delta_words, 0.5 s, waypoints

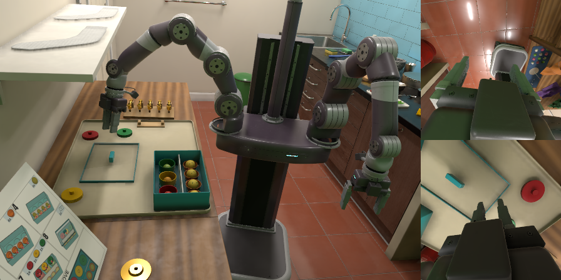R -332 597 1076, -14 96 -23, -83 2 56, 31. L 525 655 780, 0 100 0, -99 0 13, 94. Base. Camera 681, 4 50 87, 100 -8 0

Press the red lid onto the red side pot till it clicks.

R left 96 down 15 away 64 tipaway 3 cw 18 L right 0 B500500500
